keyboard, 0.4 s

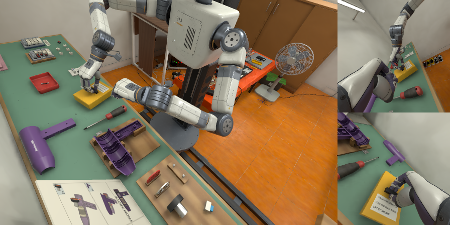R -283 538 606, -2 100 -3, -55 -3 -84, 8, tips 14 37 124, 23 60 125, 6 61 125, -10 43 56, -22 42 51. L -126 466 497, -41 87 28, 72 50 -49, 0, tips 21 -44 81, 18 -48 124, 6 -44 74, -10 -41 66, -22 -39 60. Base. Camera 1399, 11 73 68, 99 -14 0

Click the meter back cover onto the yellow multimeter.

R> a40 r2 w46 e14 x8
